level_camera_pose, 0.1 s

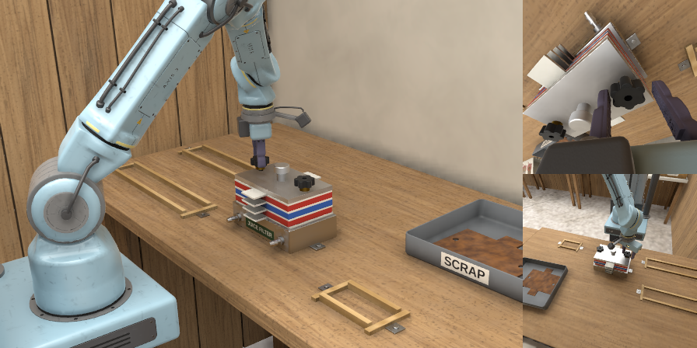R -25 495 1413, 1 100 0, -16 0 99, 47. Base. Camera 634, -2 35 94, 100 5 0
R494624603501600500484500599047 B500500500

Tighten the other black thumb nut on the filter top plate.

R494624603501600500484500599007
